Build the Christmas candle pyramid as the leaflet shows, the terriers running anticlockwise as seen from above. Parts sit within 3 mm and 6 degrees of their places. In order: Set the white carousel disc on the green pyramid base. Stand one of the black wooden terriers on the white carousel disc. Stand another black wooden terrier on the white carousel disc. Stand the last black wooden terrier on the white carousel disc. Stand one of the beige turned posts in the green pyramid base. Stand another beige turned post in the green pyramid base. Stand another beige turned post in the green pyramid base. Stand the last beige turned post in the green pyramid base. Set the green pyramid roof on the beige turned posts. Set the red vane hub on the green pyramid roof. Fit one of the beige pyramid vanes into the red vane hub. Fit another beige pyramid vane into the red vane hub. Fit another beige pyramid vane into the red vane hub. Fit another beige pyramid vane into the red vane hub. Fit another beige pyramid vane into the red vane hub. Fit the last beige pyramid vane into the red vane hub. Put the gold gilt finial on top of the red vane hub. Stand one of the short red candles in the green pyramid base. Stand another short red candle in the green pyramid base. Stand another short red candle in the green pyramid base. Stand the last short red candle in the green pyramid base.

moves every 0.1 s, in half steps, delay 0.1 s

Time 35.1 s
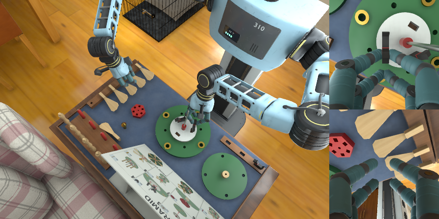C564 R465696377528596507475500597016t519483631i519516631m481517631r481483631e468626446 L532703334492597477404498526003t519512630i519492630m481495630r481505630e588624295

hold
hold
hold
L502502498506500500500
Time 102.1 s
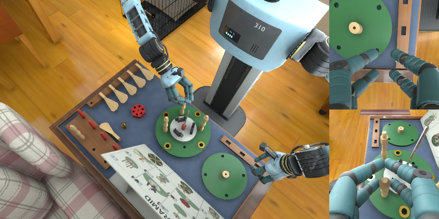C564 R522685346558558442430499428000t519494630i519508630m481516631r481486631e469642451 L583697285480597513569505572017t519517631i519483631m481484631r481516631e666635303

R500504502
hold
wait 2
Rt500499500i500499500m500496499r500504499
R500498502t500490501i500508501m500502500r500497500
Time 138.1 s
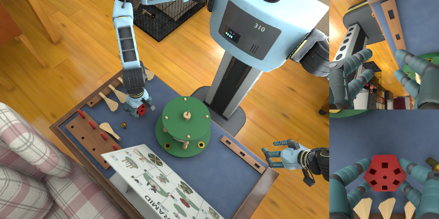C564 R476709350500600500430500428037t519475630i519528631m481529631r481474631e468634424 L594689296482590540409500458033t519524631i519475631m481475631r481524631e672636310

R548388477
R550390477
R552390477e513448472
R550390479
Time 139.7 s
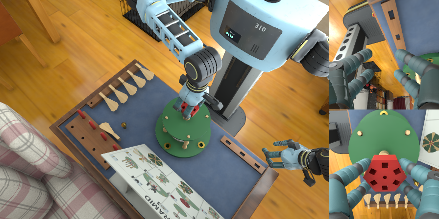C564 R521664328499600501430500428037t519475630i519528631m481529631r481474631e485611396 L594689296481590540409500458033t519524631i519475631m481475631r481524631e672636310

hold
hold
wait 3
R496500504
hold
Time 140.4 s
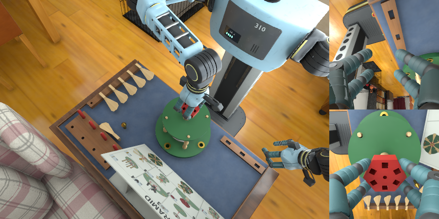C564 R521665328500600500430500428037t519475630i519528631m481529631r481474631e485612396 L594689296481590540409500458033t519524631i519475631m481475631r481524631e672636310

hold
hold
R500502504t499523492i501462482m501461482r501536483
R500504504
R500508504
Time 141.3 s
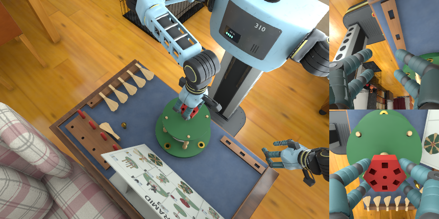C564 R521667329500600500430500428037t519474630i519528630m481529631r481474630e485612396 L594689296481590540409500458033t519524631i519475631m481475631r481524631e672636310

R500526504
R500536504
R500538504
R500534504
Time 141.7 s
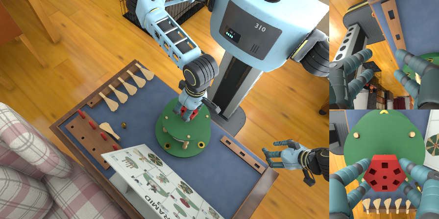C564 R521672329500600500430500428037t519474630i519528630m481529631r481474630e484614396 L594689296481590540409500458033t519524631i519475631m481475631r481524631e672636310

R498526504
hold
hold
hold
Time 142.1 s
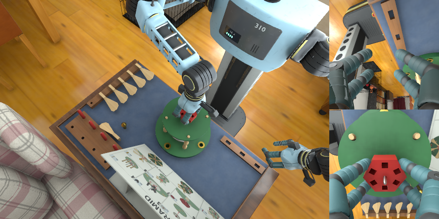C564 R521677329500600500430500428037t519474630i519528630m481529631r481474630e484617396 L594689296481590540409500458033t519524631i519475631m481475631r481524631e672636310

Rt499517495i501470489m501470489r501528490
Rt500506499i500489498m500489498r500510498
Rt500499500i500501500m500501500r500499500
Rt500497500i500503500m500503500r500497500
Rt500496500i500505500m500505500r500496500
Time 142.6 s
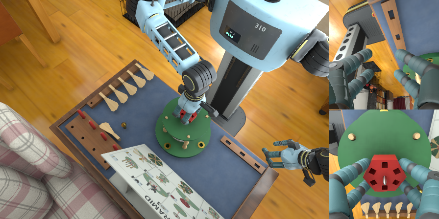C564 R521677329500600500430500428040t519473631i519529631m481530631r481472631e484617396 L594689296481590540409500458033t519524631i519475631m481475631r481524631e672636310

R500496502t500494500i500505500m500505500r500495500
R500476502t499494500i500505500m500503500
R502456502t499497500i500501500m500501500
R502440504
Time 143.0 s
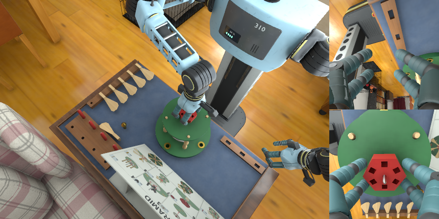C564 R521676329500600500430500428052t519466631i519535631m481534631r481467631e484616396 L594689296482590540409500458033t519524631i519475631m481475631r481524631e672636310

R500440504
R500458504
hold
R500494502
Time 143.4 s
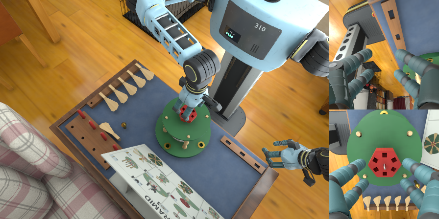C564 R521666329500600500430500428053t518466631i519535631m481535631r481466631e484612397 L594689296481590540409500458033t519524631i519475631m481475631r481524631e672636310

hold
hold
R472494499500518500500t500506500i500494500m500494500r500506500
R446490495500538500500t500512500i500488500m500488500r500512500
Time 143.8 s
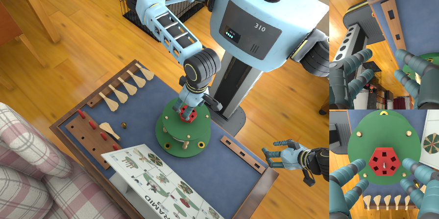C564 R521666329500600500430500428053t518466631i519535631m481535631r481466631e485612396 L594689296481590540409500458033t519524631i519475631m481475631r481524631e672636310

R422490492498560500500t500512500i500488500m500488500r500512500
R416494490498574500500t500511500i500488500m500488500r500511500
R416498490498580500500t500503499i500495499m500494498r500505499e492494514
R422502492498582500500t500511496i500483494m500482493r500517494
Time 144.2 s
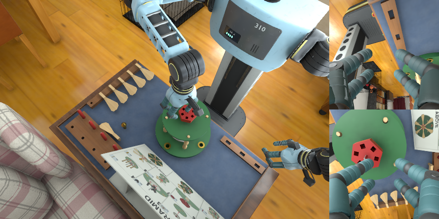C564 R509664327500600500412500453027t518479631i519522631m481522631r481478631e483612399 L594689296481590540409500458033t519524631i519475631m481475631r481524631e672636310

R428506491498582500500t500503500i500496499m500495499r500504499
R432512493498584500500t500509498i500487496m500486496r500513496
R434518493498584500500t500499501i500501501m500501501r500499501
R436522493498582500500t500496502i500506503m500507503r500494503
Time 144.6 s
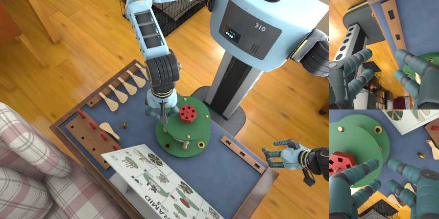C564 R496665325501600499400501502010t518486629i519512628m481511628r481489628e482612401 L594689296481590539409500458033t519524631i519475631m481475631r481524631e672636310

R440528495498582500500
R444532495498582500500
R446536495500582500500i500502501
R448538495500582498500
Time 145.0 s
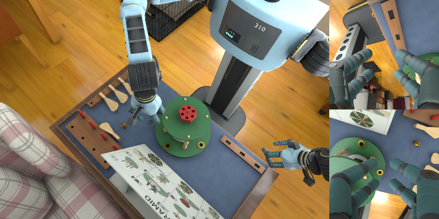C564 R485670323501600498414501551018t518482631i519517631m481517631r481484631e481614401 L594689296481590540409500458033t519524631i519475631m481475631r481524631e672636310

R450540495498582498500r500499500
R450544497498582498500
R450546495498582500500e504520488
R450548495500582498500e508524482
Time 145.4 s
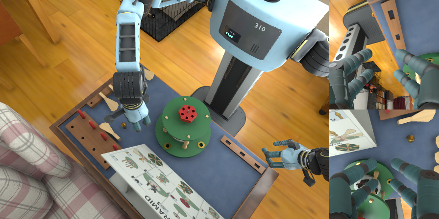C564 R476678321501600498450502586019t518482631i519518631m481518631r481482631e480618399 L594689296481590540409500458033t519524631i519475631m481475631r481524631e672636310

R448550495500584498500e510526480
R446554495500582498500
R444562495498582500500
R446570495498576500500
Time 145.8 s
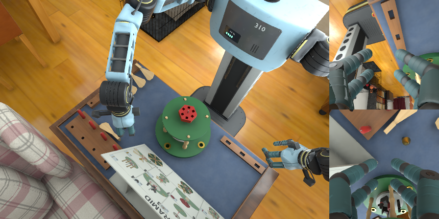C564 R466687320502600498499502600019t518482631i519518631m481518631r481482631e482623396 L594689296481590539409500458033t519524631i519475631m481475631r481524631e672636310

R458572497498558500500
R476568498500536500500
R490546500
hold
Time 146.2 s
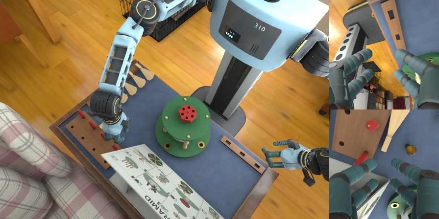C564 R459699319502600497536502593019t518482631i519518631m481518631r481482631e484631392 L594689296481590539409500458033t519524631i519475631m481475631r481524631e672636310

hold
hold
R500516504
R500534504500500502500
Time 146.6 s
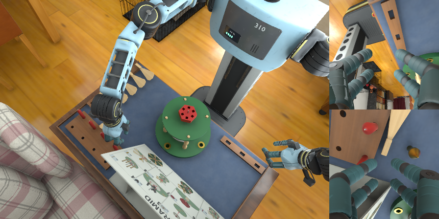C564 R458702318501600497538502592019t518482631i519518631m481518631r481482631e485633391 L594689296481590540409500458033t519524631i519475631m481475631r481524631e672636310

R502544504
R502542504
R502540504
R500538504
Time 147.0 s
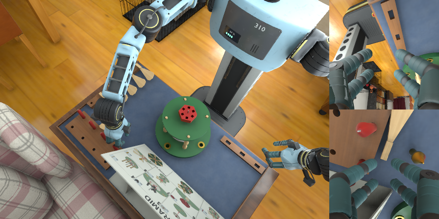C564 R458709318500600497538502592019t518482631i519518631m481518631r481482631e486637390 L594689296481590540409500458033t519524631i519475631m481475631r481524631e672636310

R500534504
R500526504
hold
R502506504
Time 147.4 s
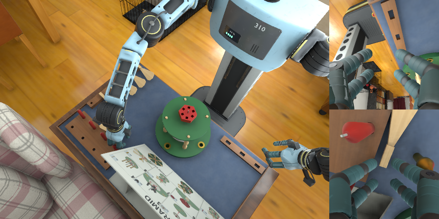C564 R458715319500600497538502592019t518482631i519518631m481518631r481482631e488641388 L594689296481590540409500458033t519524631i519475631m481475631r481524631e672636310

hold
hold
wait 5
Rt500505500i500495500m500495500r500505500
R502498504
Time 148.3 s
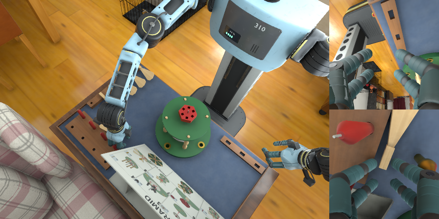C564 R458716319500600497538503592019t518482631i519518631m481518631r481482631e488641388 L594689296481590540409500458033t519524631i519475631m481475631r481524631e672636310

Rt500505500i500495500m500495500r500505500
Rt500505500i500494500m500495500r500505500
Rt501500500i500499500m500495500r500505500
Ri500500499m500495500r500505500
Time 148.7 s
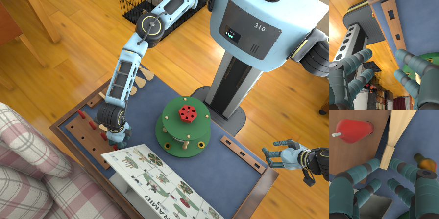C564 R458716319500600497538503592011t518487632i519514632m481512631r481488631e488641388 L594689296481590540409500458033t519524631i519475631m481475631r481524631e672636310

R500498504m500495500r500505500
Rm500495500r500505500
Rt500510496i500485494m500488494r500512494
Rt500519491i500472486m500476485r500524485
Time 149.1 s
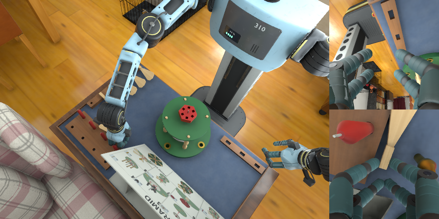C564 R458716319500600497538502592012t519486632i519515631m481507631r481493631e488641388 L594689296481590540409500458033t519524631i519475631m481475631r481524631e672636310

Rt499525486i500464477m500468475r500532475
Rr500531476
Rt500523487i500465477
hold
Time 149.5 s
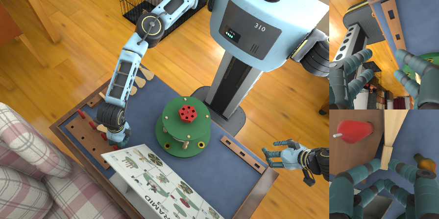C564 R458716319500600497538502592006t518490630i519512631m481505630r481495630e488641388 L594689296481590540409500458033t519524631i519475631m481475631r481524631e672636310

hold
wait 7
R502478504
R502458504
R500442504
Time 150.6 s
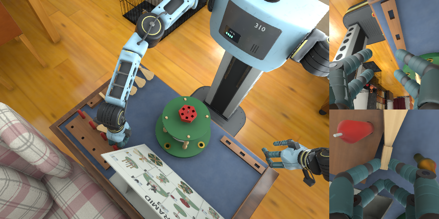C564 R458715319500600497538502592005t519490630i519512631m481505630r481495630e488641389 L594689296481590540409500458033t519524631i519475631m481475631r481524631e672636310

R502436506
R508426506500494500500
R518414508500488500500
R536402509502478500500
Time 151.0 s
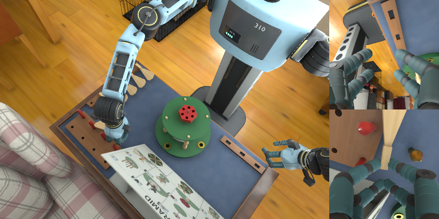C564 R459704319500600497537503593005t519490630i519512631m481505630r481495630e485634391 L594689296481590540409500458033t519524631i519475631m481475631r481524631e672636310

R556394513504470500500
R572394517504462502500
R582398516504458502500t500522488i500465476e500430522
R586402518504456502500e504438516
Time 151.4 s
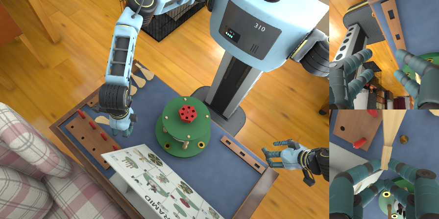C564 R467687320499600498522502598005t519490630i519512631m481505630r481495630e482622396 L594689296481590540409500458033t519524631i519475631m481475631r481524631e672636310

R590408518506454502500e510446512
R596416518506454502500e514452506
R604428520504454502500e516454504
R612444522504454502500
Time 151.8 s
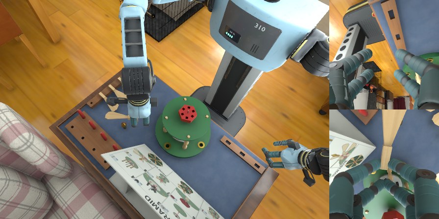C564 R483670323497600500495500600005t519490630i519511630m481505630r481495630e483611400 L594689296481590540409500458033t519524631i519475631m481475631r481524631e672636310

R620460524504456502500
R626478524504458502500
R626492524502462502500
R608510520502470502500
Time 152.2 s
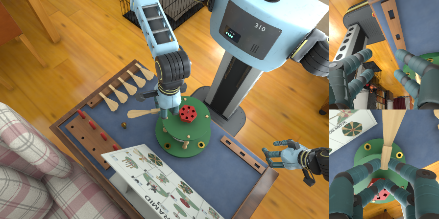C564 R503662326494600501468497595005t519490630i519511630m481505630r481495630e486605400 L594689296481590540409500458033t519524631i519475631m481475631r481524631e672636310

R584524516502480500500
R552530511
R524524508500496498500
hold
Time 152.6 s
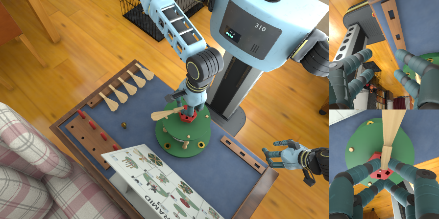C564 R519665329493600501455496589005t519490630i519511630m481505630r481495630e488604397 L594689296481590540409500458033t519524631i519475631m481475631r481524631e672636310

hold
R500500502
R500500502
hold
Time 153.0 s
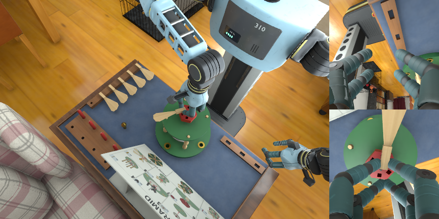C564 R520667329493600501455496589005t519490630i519511630m481505630r481495630e488605397 L594689296481590540409500458033t519524631i519475631m481475631r481524631e672636310

Rt500521489i499464475
hold
hold
R498500504
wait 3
R500502502498502504500
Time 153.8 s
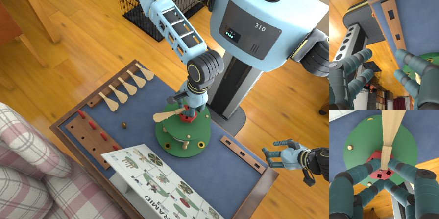C564 R520667329493600501455496589005t519490630i519511630m481505630r481495630e488605397 L594689296481590540409500458033t519524631i519475631m481475631r481524631e672636310

R500506502496502508500
R500508502
R500508504498502504500
R500506504
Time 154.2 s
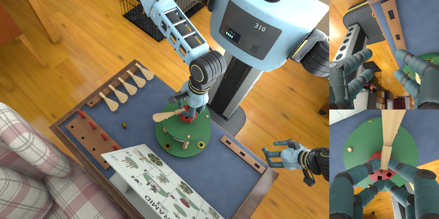C564 R520668329490599500456496590005t519490630i519511630m481505630r481495630e489604397 L594689296481590540409500458033t519524631i519475631m481475631r481524631e672636310

R500506504
R500506502
R500508502
R500512502500500498500
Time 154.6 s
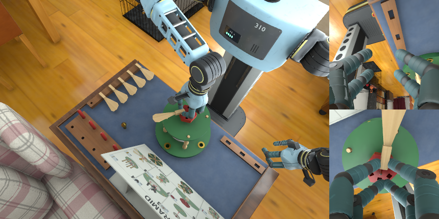C564 R519669329490599500456496590005t519490630i519511630m481505630r481495630e489605396 L594689296481590540409500458033t519524631i519475631m481475631r481524631e672636310

R500514504500500496500
R498516504502500490500
R496514504502500488500
R496510502502500490500
